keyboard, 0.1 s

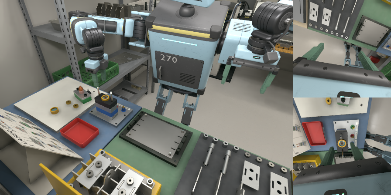R -208 446 700, 0 100 0, 36 0 93, 51. L 333 305 484, 0 100 0, -91 0 42, 110. Base. Camera 648, 2 61 79, 100 -3 0

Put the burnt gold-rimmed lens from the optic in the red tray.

R> d4 f4 s3 e2 j1
